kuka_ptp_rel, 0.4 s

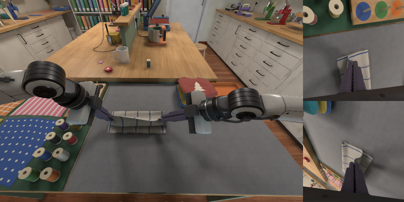R joints 90 59 -101 131 -110 36 159, 419 -55 882, 33 64 -69, -90 0 -44, 2. L joints 88 59 -86 129 77 -77 -20, 427 177 877, 30 -17 -94, 95 0 31, 2. Torso joints 288. Base. Head 0 46. Camera 151 0 1258, 70 0 -72, 0 -100 0

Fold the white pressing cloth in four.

R: PTP_REL {A1 -6.25, A2 0.92, A3 -0.37, A4 2.36, A5 -13.38, A6 -1.55, A7 5.72}
R: GRIP(0.0)
L: PTP_REL {A1 -3.51, A2 1.67, A3 -1.96, A4 3.22, A5 -6.24, A6 2.75, A7 2.39}
L: GRIP(0.5)
